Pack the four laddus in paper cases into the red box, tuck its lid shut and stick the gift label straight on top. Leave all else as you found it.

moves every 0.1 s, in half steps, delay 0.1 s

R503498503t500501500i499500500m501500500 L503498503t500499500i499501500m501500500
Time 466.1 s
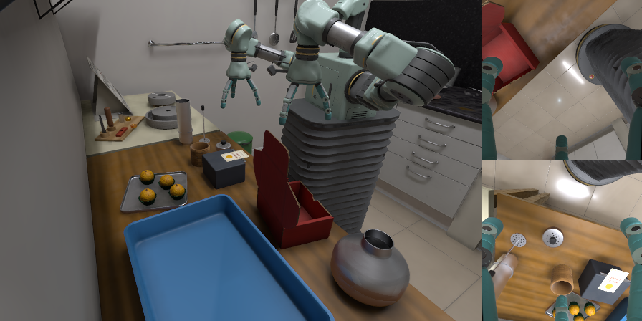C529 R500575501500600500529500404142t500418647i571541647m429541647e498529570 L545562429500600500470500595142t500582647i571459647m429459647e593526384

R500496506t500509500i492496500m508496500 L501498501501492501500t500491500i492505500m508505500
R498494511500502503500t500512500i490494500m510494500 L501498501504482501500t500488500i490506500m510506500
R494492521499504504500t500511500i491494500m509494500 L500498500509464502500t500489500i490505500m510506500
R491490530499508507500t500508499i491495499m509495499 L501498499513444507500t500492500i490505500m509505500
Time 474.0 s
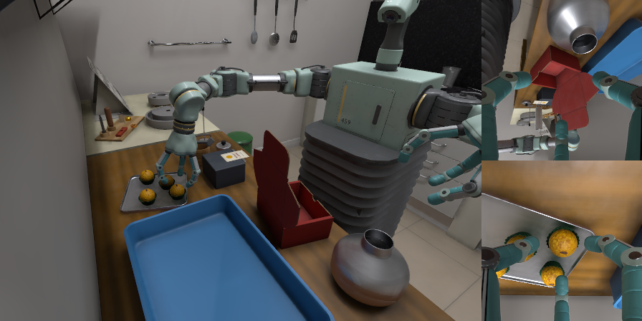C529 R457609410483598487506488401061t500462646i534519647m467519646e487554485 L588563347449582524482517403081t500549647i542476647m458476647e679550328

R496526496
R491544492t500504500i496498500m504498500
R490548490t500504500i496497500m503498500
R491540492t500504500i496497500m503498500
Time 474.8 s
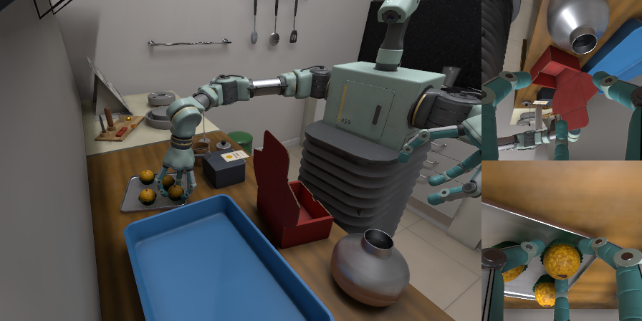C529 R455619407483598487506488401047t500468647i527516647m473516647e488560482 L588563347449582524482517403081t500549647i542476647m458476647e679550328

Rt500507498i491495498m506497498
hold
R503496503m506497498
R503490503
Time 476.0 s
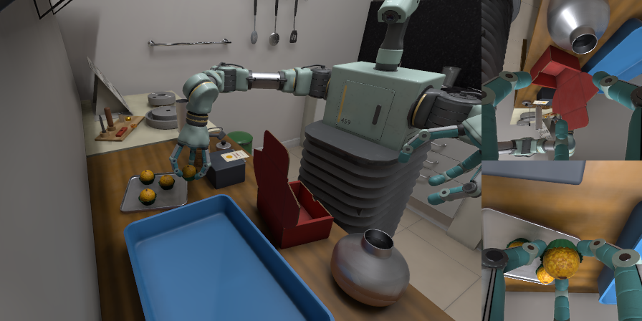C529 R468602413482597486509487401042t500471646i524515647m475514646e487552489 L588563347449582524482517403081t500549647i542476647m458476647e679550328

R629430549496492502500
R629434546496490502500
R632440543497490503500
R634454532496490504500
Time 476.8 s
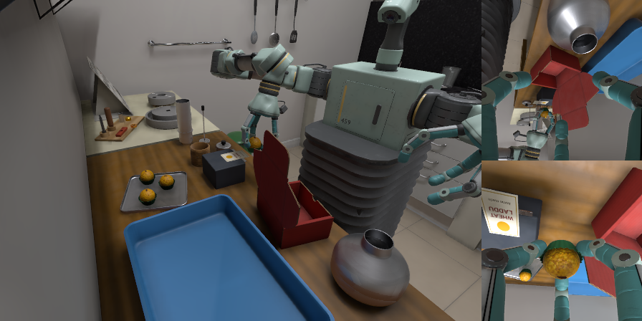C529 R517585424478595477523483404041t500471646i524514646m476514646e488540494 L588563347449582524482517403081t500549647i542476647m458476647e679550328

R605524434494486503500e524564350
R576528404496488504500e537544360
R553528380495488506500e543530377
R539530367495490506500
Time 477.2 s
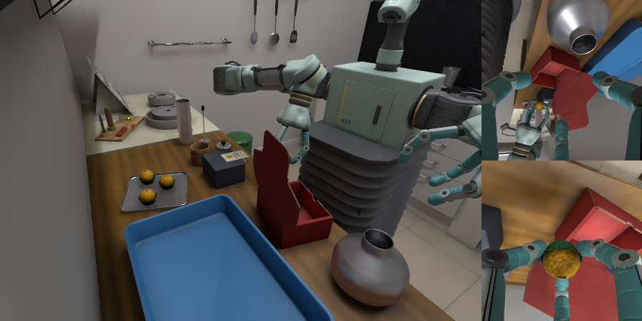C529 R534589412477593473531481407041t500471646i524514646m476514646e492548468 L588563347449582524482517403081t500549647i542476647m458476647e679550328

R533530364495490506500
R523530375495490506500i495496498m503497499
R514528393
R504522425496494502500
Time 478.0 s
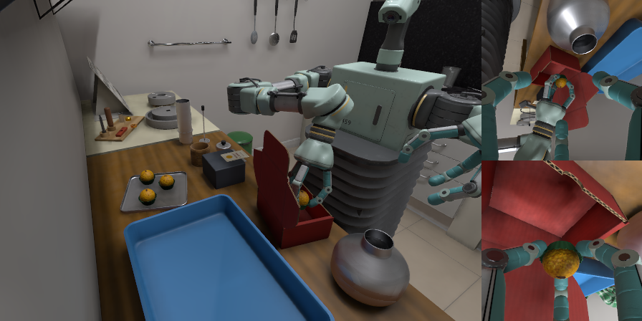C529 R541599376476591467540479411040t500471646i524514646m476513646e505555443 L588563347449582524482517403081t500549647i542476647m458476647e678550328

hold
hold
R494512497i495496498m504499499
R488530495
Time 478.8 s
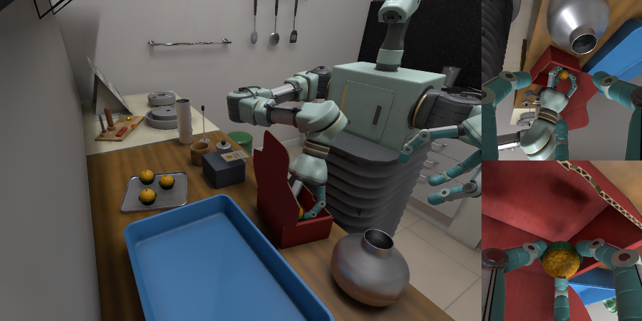C529 R538610374475591467540479411040t500471646i524514646m476514646e505562444 L588563347449582524482517403081t500549647i542476647m458476647e678550328

R494544495
R499526499
R499508501
hold
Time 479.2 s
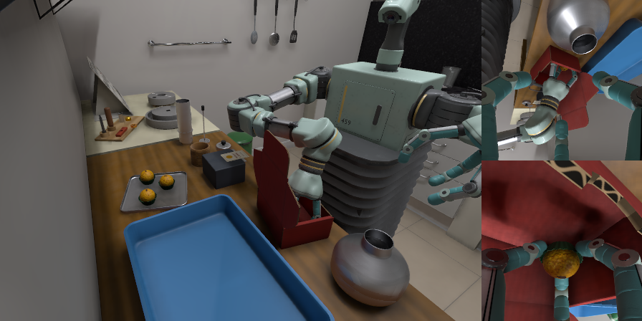C529 R537618372475591467540479411040t500471646i523514646m476514646e506569444 L588563347449582524482517403081t500549647i542476647m458476647e678550328

R500498503
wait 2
Rt500502499i498498499m501499499
Rt500499500i500500501m500500501
Rt500498500i501501500m499501500
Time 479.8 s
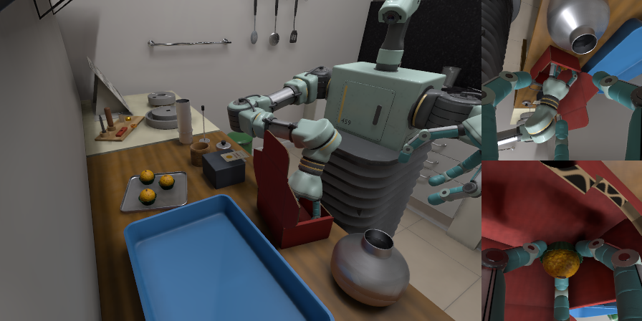C529 R537619372475591467540479411040t500471646i524514646m476514646e506570444 L588563347448582524482517403081t500549647i542476647m458476647e678550328

Rt500497500i502501500m498502500
Rt500496500i503502499m496502499
R500496503t500493500i508504500m493504500
Rt500494500i508504500m493504501
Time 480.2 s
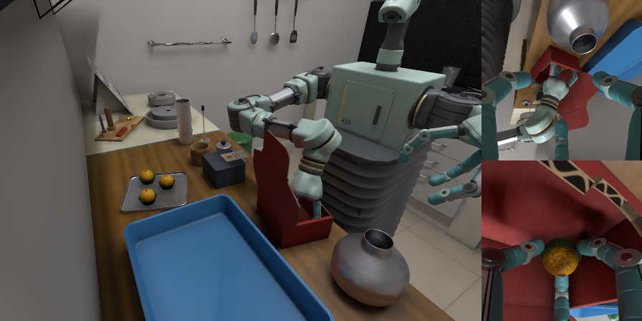C529 R537618372475591467540479411047t500467646i526515646m473515646e506570444 L588563347449582524482517403081t500549647i542476647m458476647e678550328

Rt500495500
Ri503502500m496502501
Rm497502500
Rm497502500
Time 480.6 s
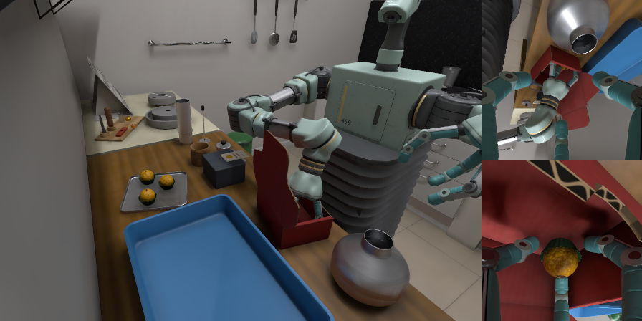C529 R537618372475591467540479411060t500461646i533519646m468518647e506569444 L588563347449582524482517403081t500549647i542476647m458476647e678550328

hold
R502490504
R503476506
R506452511
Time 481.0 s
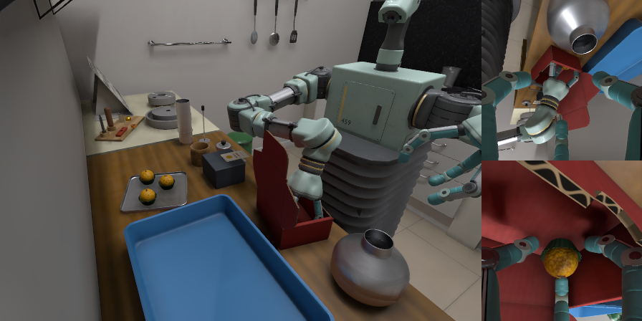C529 R537618372475591467540479411062t500461646i533519646m466520647e505569444 L588563347449582524482517403081t500549647i542476647m458476647e678550328

R509424517m501500500
R511404532501500499500
R508402553504498498500
R499414584506496497500
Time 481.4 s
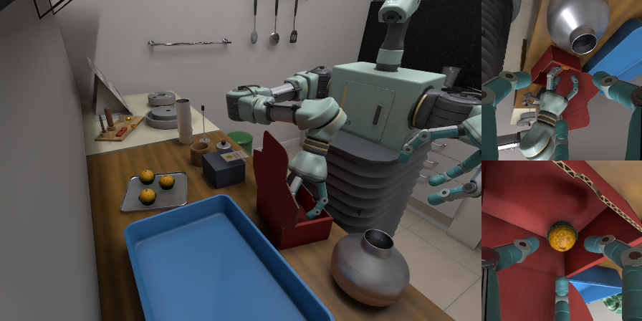C529 R539604376475591467540479411062t500461646i533519646m466520647e504561444 L588563347448582524482517403081t500549647i542476647m458476647e678550328

R487430614510494495500
R480446637512494492500
R476454647515494492500
R467464647515492492500
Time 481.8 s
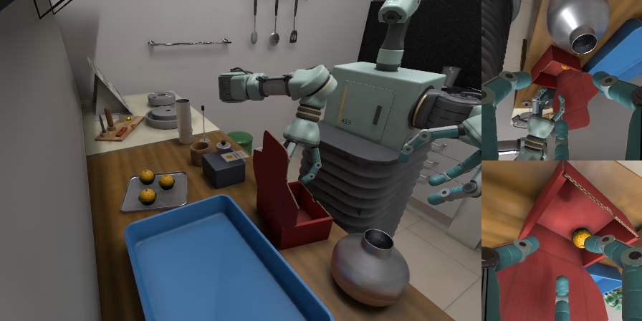C529 R536592397479594472543483411062t500461646i533519646m466520647e497551455 L588563347448582524482517403081t500549647i542476647m458476647e678550328

R452472641515492492500
R429482630517490491500
R407492618518490489500
R389502599518490489500
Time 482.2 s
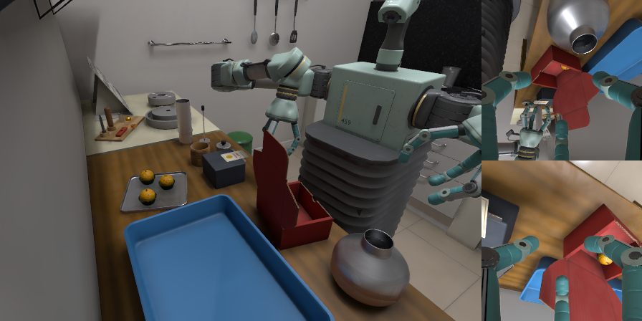C529 R526587422486597480547489413062t500461646i533519646m466520647e489548479 L588563347448582524482517403081t500549647i542476647m458476647e679550328

R380508577517492491500
R370514543515492492500
R362518508511494494500
R354522482510494495500
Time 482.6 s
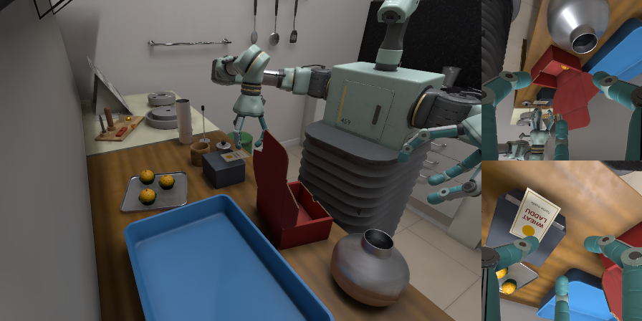C529 R504589435493599489552494415062t500461646i533519646m466520647e487549504 L588563347448582524482517403081t500549647i542476647m458476647e679550328

R350524468508496497500
R350524462507494498500
R350524462507496498500
R360524463507496498500
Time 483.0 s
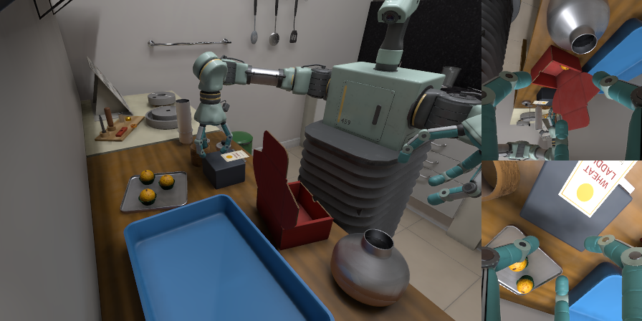C529 R476594429497600494554497416062t500461646i533519646m466520647e487548502 L588563347449582524482517403081t500549647i542476647m458476647e679550328

R376522467507496498500
R390522469504496498500
R407532474503496500500
R423546478503496500500
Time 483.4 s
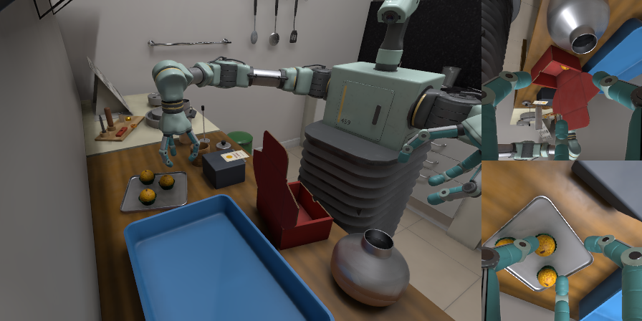C529 R453599423500600498556498417062t500461646i533519646m466520647e488547487 L588563347449582524482517403081t500549647i542476647m458476647e679550328

R451550485
R478544491
R496528496
R503512500500500503500
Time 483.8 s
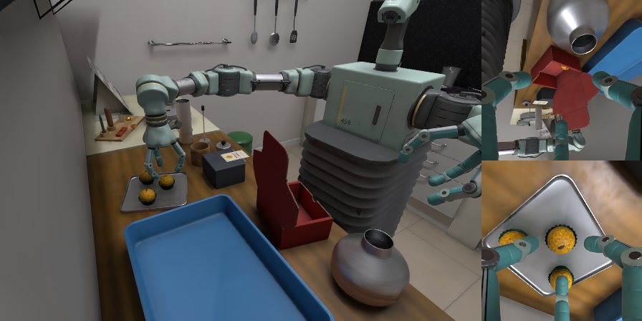C529 R444607420501600500557499418062t500461646i533519646m466520647e490550475 L588563347449582524482517403081t500549647i542476647m458476647e679550328

hold
hold
R501498501
hold
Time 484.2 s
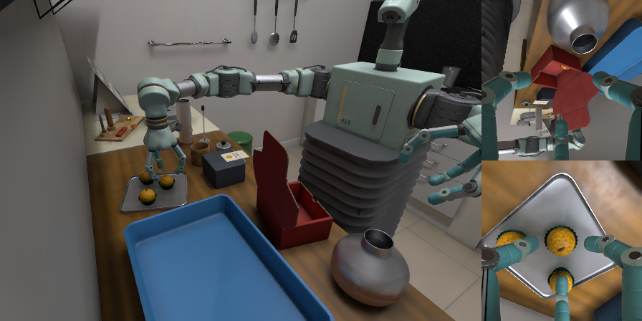C529 R444608420500600500557500418062t500461646i533519646m466520647e490552475 L588563347448582524482517403081t500549647i542476647m458476647e679550328

Rt500502500i498499500m502499500
R502510504t500505500i496498500m504497500
R502524504
R502542504t500505500i496498500m504497500
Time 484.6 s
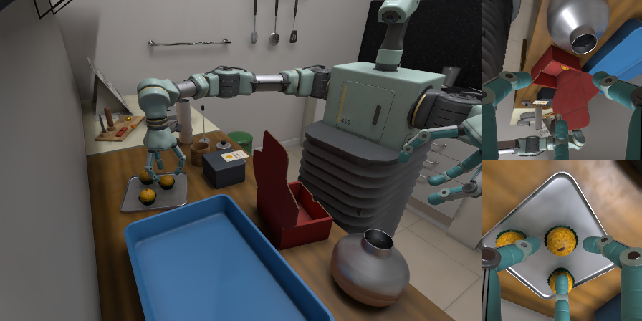C529 R444610420500600500557500418057t500464646i531518646m468518647e490552475 L588563347448582524482517403081t500549647i542476647m458476647e679550328

R502550504t500505500i496498500m504498500
R502544504t500505500i496498500m504498500
R502528504t500505500i496498500m504498500
Rt500499500i501500500m504498500
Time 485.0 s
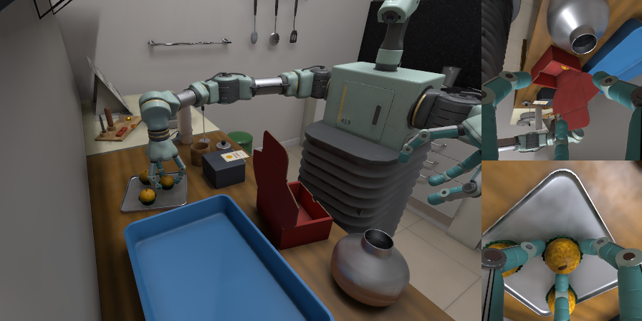C529 R444618420500600500557500418048t500469647i528517646m473516646e490557475 L588563347449582524482517403081t500549647i542476647m458476647e679550328

R501508501t500501500i500499500m501500500
Rt500505499i495496499m504497499
Rt500508498i491494498m507496498
Rt500506498
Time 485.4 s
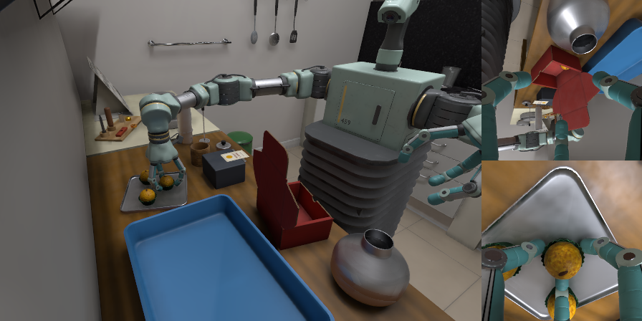C529 R444619420500600500557500418047t500469647i528517647m474515647e490558474 L588563347448582524482517403081t500549647i542476647m458476647e679550328

Rt500506498m507496497
R503488506i493496498
R502480504
R507460504
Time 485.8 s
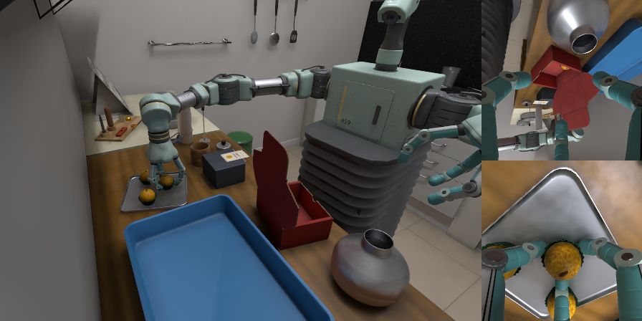C529 R444619420500600500557500418043t500471646i527516647m475514646e490558475 L588563347449582524482517403081t500549647i542476647m458476647e679550328

R517444502
R540424501
R567418505500498503500
R595412503500496503500
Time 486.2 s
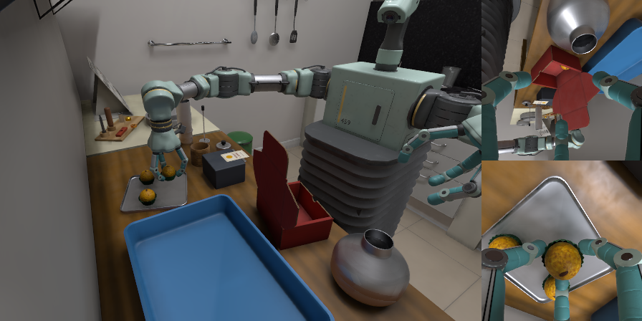C529 R447610420500600500557500418043t500471646i526516647m476514646e489553478 L588563347449582524482517403081t500549647i542476647m458476647e679550328

R615414505500494503500i492497498m506497499
R626414505500494503500
R629414505500496503500
R630414503500496503500
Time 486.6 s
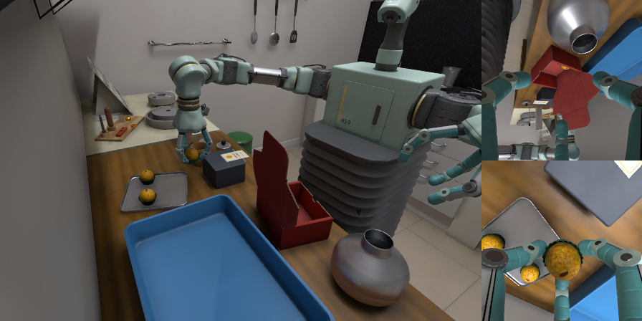C529 R469593421496600500560502420042t500471646i525516647m475514646e488544488 L588563347448582524482517403081t500549647i542476647m458476647e679550328

R632414502500496503500
R633422501502494504500
R637432499502494504500
R643450496500492506500
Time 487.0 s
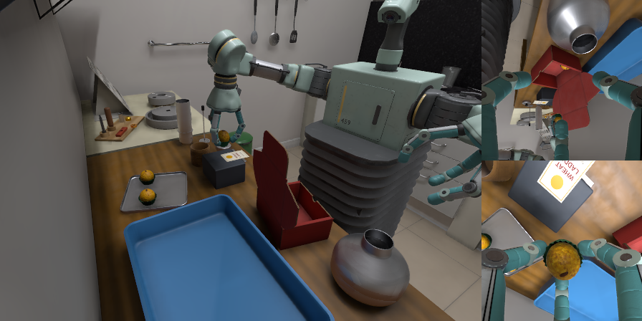C529 R493578421493600500562504422042t500472646i525516646m475514646e489535490 L588563347449582524482517403081t500549647i542476647m458476647e679550328

R647466492500490506500
R639488482502490507500
R626506470502490507500
R598534447502490507500
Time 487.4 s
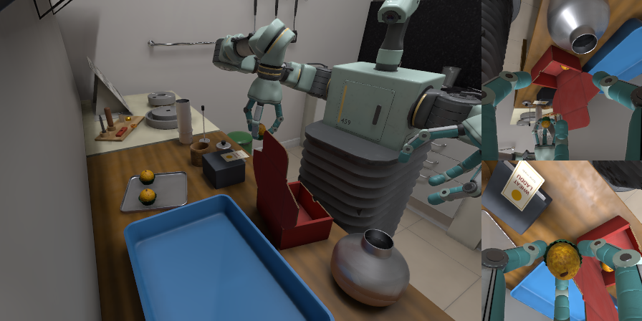C529 R519573418488599500566508426041t500472646i525515646m476514646e492530480 L588563347449582524482517403081t500549647i542476647m458476647e679550328

R572558422500492506500e528540387
R547578405500492506500
R533586394500492506500
R522584397500492506500i494498497m506496497
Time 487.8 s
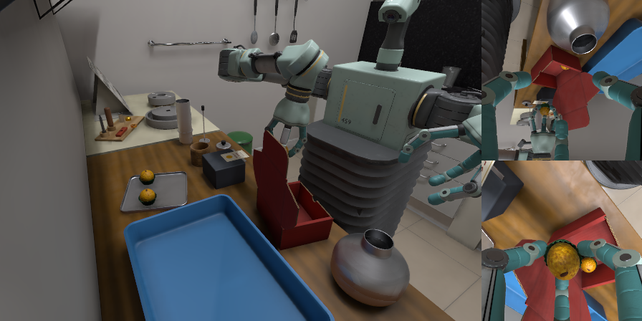C529 R532584403483599500570512430041t500472646i524515646m476514646e497535460 L588563347449582524482517403081t500549647i542476647m458476647e679550328

R515576407499494504500
R506554432499496504500
R498534458
R494514480
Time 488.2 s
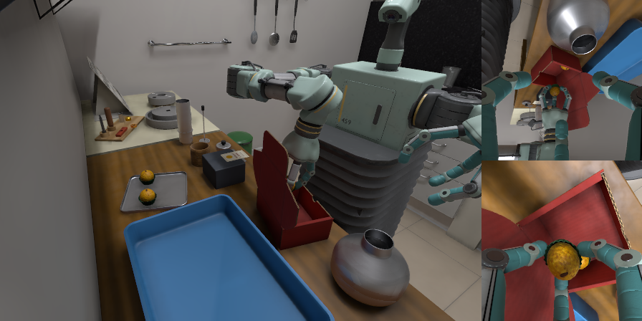C529 R534598387480598500572515432039t500473646i524516645m476513645e505543445 L588563347449582524482517403081t500549647i542476647m458476647e679550328

hold
R499498501497500500500t500503500m506499499
Ri495497499
hold
